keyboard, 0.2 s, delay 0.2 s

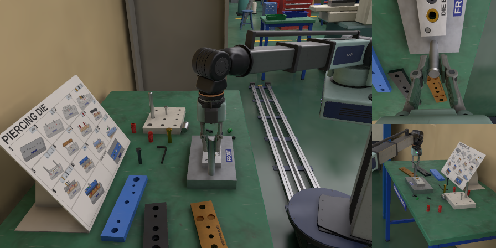R 53 427 686, 0 100 0, 100 0 -8, 19. Base. Camera 556, -2 46 89, 100 4 0

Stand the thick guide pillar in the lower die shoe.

> f4 x8
